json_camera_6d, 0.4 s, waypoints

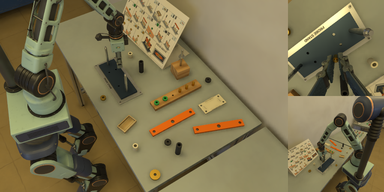R -122 -163 1457, 1 59 81, -18 -79 58, 13. Base. Camera 1168, -1 -59 -81
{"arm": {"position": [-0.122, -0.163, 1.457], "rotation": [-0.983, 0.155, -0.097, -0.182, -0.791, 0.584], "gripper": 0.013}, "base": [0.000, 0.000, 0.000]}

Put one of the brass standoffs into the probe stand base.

{"arm": {"position": [-0.147, -0.163, 1.482], "rotation": [-0.983, 0.152, -0.103, -0.183, -0.794, 0.580], "gripper": 0.007}, "base": [0.000, 0.000, 0.000]}
